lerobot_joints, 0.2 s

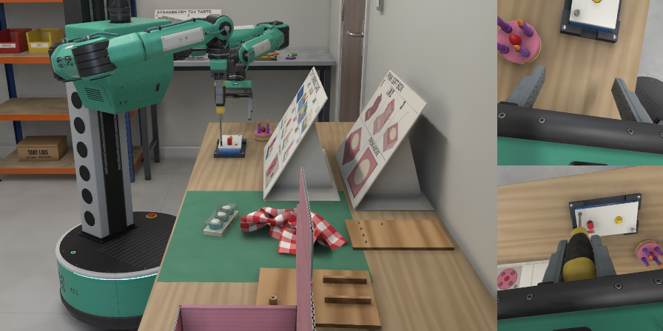R joints 100 29 -85 98 100 -99 -148, 568 -88 181, 0 -1 -100, -62 78 0, 29. L joints 94 52 -97 133 74 -59 31, 473 106 68, 28 -41 -87, -82 -58 0, 86. Torso joints 468. Base. Camera 1679 -1422 582, -57 75 -34, 80 60 -1
{"right_j1.pos": 100.4, "right_j2.pos": 28.9, "right_j3.pos": -85.3, "right_j4.pos": 98.2, "right_j5.pos": 100.3, "right_j6.pos": -98.5, "right_j7.pos": -147.9, "right_grip.pos": 26, "left_j1.pos": 93.7, "left_j2.pos": 51.7, "left_j3.pos": -97.5, "left_j4.pos": 132.8, "left_j5.pos": 73.8, "left_j6.pos": -58.7, "left_j7.pos": 30.9, "left_grip.pos": 78, "t1.pos": 468.2, "forward.pos": 0.0, "left.pos": 0.0, "turn_left.pos": 0.0}

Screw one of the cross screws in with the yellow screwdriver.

{"right_j1.pos": 101.4, "right_j2.pos": 28.8, "right_j3.pos": -87.1, "right_j4.pos": 98.1, "right_j5.pos": 101.1, "right_j6.pos": -97.2, "right_j7.pos": -121.6, "right_grip.pos": 1, "left_j1.pos": 93.8, "left_j2.pos": 51.7, "left_j3.pos": -97.4, "left_j4.pos": 132.7, "left_j5.pos": 74.0, "left_j6.pos": -58.8, "left_j7.pos": 30.9, "left_grip.pos": 78, "t1.pos": 467.2, "forward.pos": -0.1, "left.pos": 0.2, "turn_left.pos": 0.0}
